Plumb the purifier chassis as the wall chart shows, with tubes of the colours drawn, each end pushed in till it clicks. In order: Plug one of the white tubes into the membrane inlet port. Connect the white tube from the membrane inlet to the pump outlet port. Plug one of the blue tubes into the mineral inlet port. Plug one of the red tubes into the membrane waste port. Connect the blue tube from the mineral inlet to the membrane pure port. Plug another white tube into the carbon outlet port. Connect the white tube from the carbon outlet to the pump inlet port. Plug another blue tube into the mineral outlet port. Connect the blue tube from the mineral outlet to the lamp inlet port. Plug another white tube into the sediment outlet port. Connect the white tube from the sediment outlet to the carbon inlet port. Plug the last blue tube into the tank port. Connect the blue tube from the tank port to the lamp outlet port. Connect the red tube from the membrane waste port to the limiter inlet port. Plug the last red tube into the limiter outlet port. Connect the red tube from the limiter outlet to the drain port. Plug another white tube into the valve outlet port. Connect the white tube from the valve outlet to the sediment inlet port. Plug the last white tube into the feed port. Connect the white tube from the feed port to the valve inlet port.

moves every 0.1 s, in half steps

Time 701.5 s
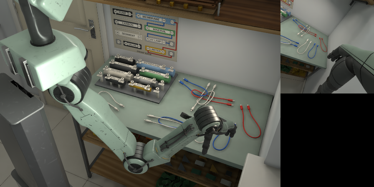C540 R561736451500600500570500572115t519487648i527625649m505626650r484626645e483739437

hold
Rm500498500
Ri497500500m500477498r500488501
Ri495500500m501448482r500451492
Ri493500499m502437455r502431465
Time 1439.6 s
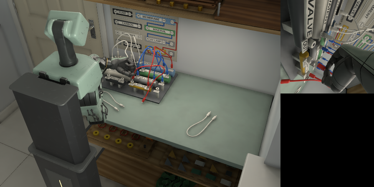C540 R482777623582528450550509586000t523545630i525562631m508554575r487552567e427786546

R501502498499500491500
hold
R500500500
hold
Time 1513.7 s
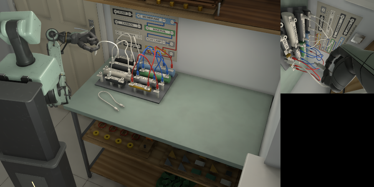C540 R430734630580531449554500584000t524545630i528563631m508554576r486552567e378769570

hold
hold
hold
hold
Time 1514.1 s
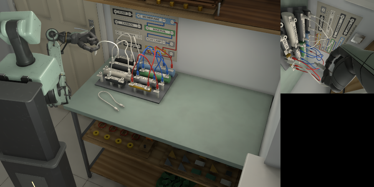C540 R430734630580531449554500584000t524545630i528562631m508554576r486552567e378769570

hold
hold
hold
hold
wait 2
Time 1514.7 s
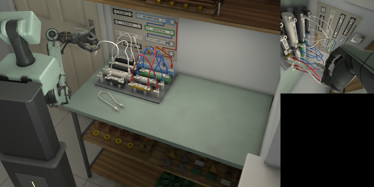C540 R430734630580531449554500584000t524545630i528562631m508554576r486552567e378769570

hold
hold
hold
hold
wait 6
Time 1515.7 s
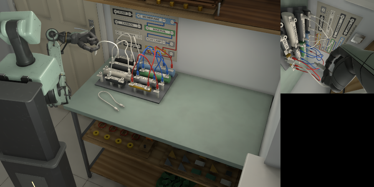C540 R430734630580531449554500584000t525545630i528562631m508554576r486552567e378769570

hold
hold
hold
hold
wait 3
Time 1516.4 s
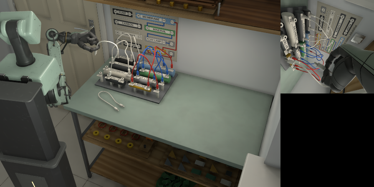C540 R430734630580531449554500584000t525545630i528562631m508554576r486552567e378769570

hold
hold
hold
hold
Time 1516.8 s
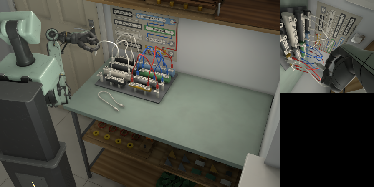C540 R430734630580531449554500584000t525545630i528562631m508554576r486552567e378769570

hold
hold
hold
hold
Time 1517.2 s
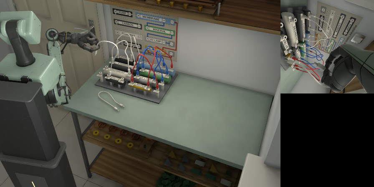C540 R430734630580531449554500584000t525545630i528562631m508554576r486552567e378769570

hold
Rt499513493
hold
hold
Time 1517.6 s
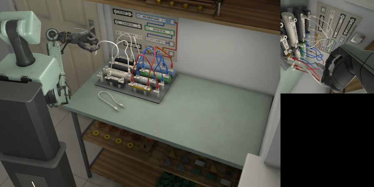C540 R430734630580531449554500584000t525545630i528562631m508554576r486552567e378769570

hold
hold
hold
hold
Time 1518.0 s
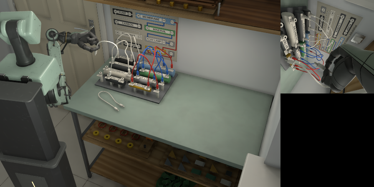C540 R430734630580531449554500584000t525546630i528562631m508554576r486552567e378769570

hold
hold
hold
hold
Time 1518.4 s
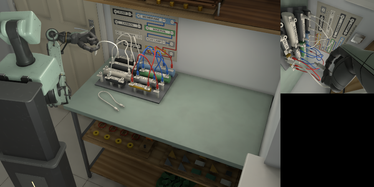C540 R430734630580531449554500584000t525546630i528562631m508554576r486552567e378769570

hold
hold
hold
hold
hold
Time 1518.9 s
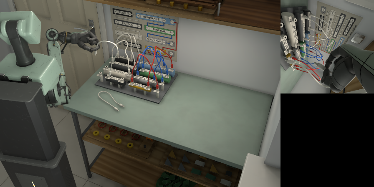C540 R430734630580531449554500584000t525546630i528562631m508554576r486552567e378769570

hold
hold
hold
hold
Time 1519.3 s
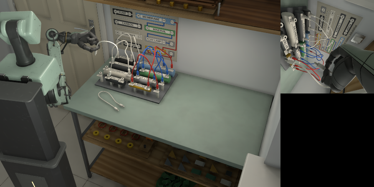C540 R430734630580531449554500584000t525546630i528562631m508554576r486552567e378769570

hold
hold
hold
hold
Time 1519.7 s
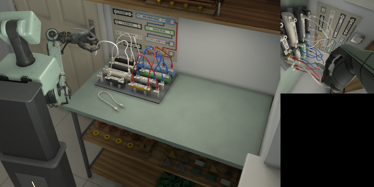C540 R430734630580531449554500584000t525546630i528562631m508554576r486552567e378769570

hold
hold
hold
hold
